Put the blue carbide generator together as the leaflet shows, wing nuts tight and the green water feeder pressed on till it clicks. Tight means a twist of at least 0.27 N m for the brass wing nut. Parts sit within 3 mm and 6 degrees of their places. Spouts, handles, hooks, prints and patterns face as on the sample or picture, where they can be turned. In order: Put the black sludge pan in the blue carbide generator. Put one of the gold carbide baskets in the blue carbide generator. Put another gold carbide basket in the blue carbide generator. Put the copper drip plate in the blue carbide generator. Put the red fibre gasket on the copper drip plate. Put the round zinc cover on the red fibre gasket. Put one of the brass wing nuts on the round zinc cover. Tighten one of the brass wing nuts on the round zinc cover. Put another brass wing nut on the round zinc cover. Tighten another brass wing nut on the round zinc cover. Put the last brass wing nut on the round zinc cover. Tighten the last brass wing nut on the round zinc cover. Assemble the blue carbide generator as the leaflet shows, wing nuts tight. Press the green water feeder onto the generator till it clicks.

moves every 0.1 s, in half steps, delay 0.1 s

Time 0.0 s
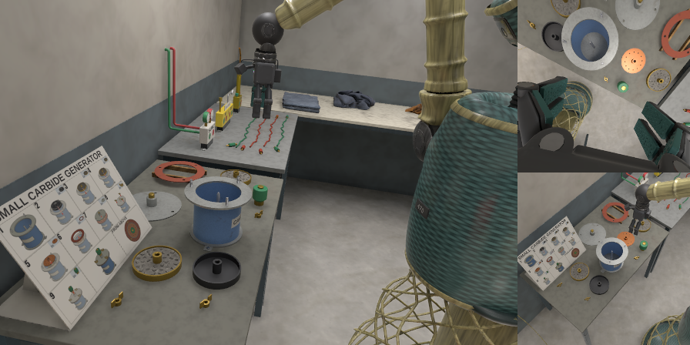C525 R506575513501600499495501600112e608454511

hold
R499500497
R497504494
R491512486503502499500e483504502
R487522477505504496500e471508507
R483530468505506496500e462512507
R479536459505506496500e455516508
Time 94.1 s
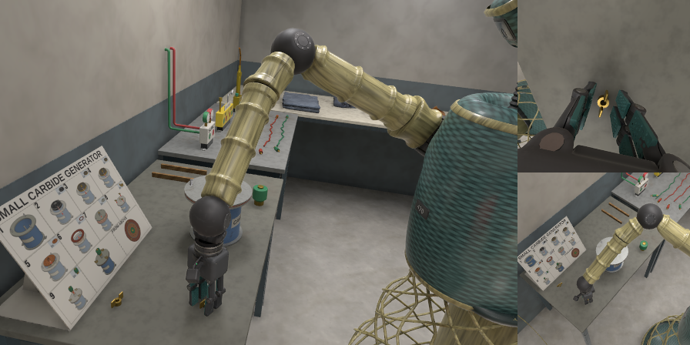C525 R481664414500600500419500559035e522528495

hold
hold
hold
hold
R500486500
R501470503
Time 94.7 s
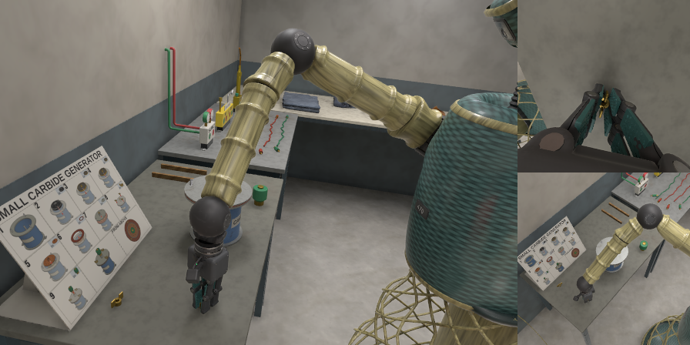C525 R481663414500600500419500559013e523527495

R502450508
R504436514
R505424530e522454548
R505420550e524454565
R509424568e530452575
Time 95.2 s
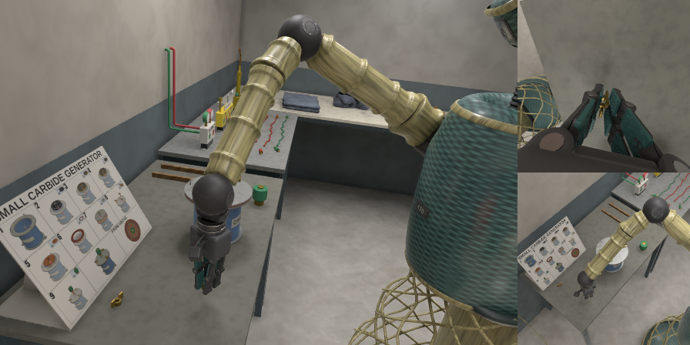C525 R482648419499600500419500559013e528515506

R511434576e534456577
R511442581e534460580
R511446585e536466581
R511448590e540468583
R511450590e542472582
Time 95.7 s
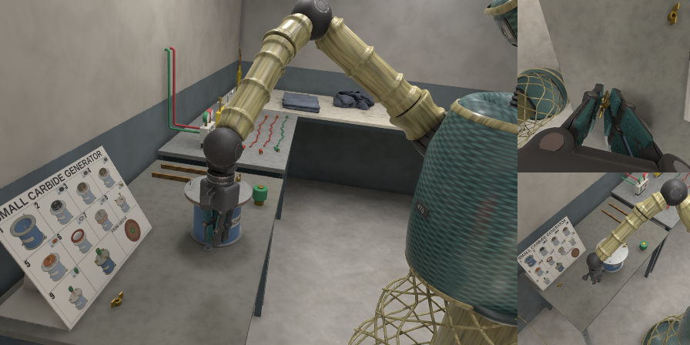C525 R484630441499600500419500559013e538504529

R510450587e544476578
R511450585e547478577
R511456576e543482568
R508464566e538488557
R505482550e526496541
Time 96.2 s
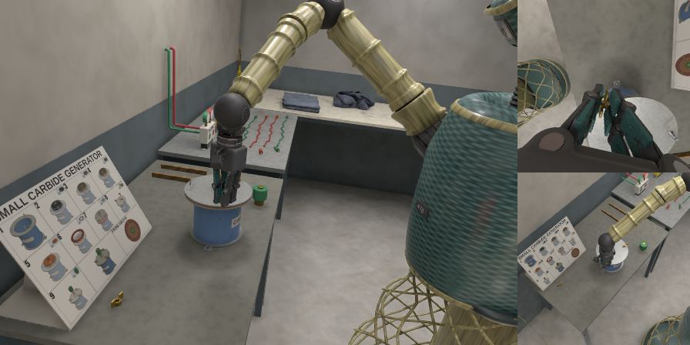C525 R487616466499600499419500559013e550499549

R503496536
R503510520
R502520505
R500514500
hold
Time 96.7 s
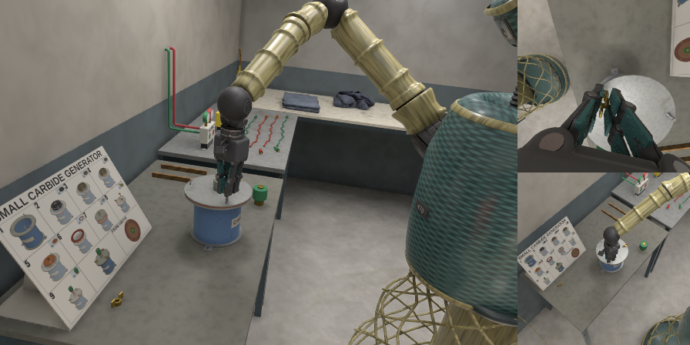C525 R488619471500600500419500559013e551500552

hold
hold
hold
R499508497
R501516498
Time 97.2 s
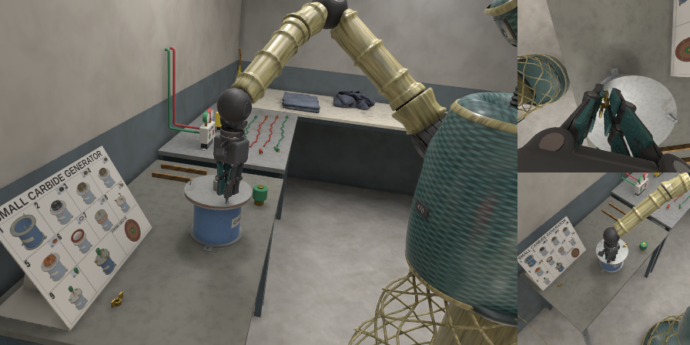C525 R488619471500600500419500559013e551500552

R500520500
R500518500
R500518500
R500518500
hold
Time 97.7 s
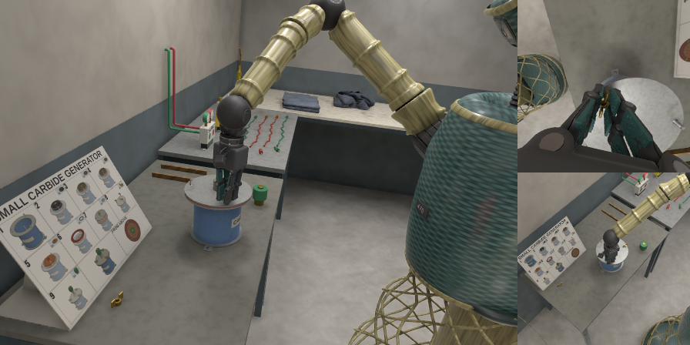C525 R488624471500600500419500559013e549501551

hold
R503502499500534500500e502492488
R503502499500562500512
R503502499500544500500
hold
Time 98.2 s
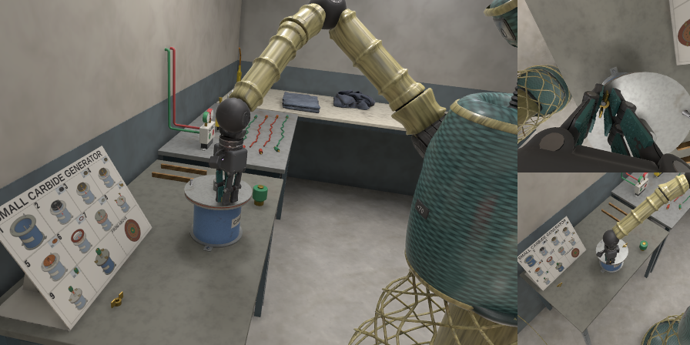C525 R488625471500600500438500578024e550498547

R498498499500502500500
R497496501501500498500
R498480499507496490500
R499466497514494483500
R508468493517492477500
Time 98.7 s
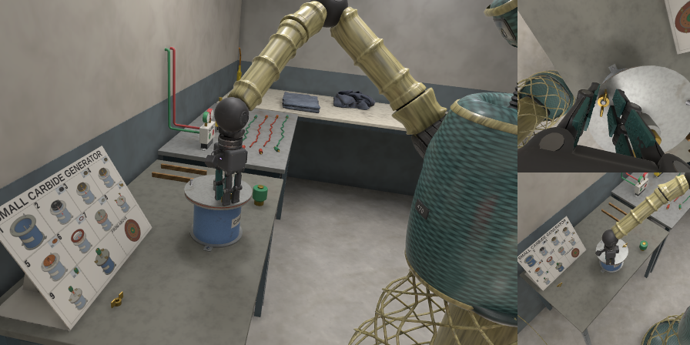C525 R487621471507600505438500579025e549498544

R518480492519492476475e480504462
R524488490519492478500
R525494491519492478500
R525498491520492479500
R521502491520492479500
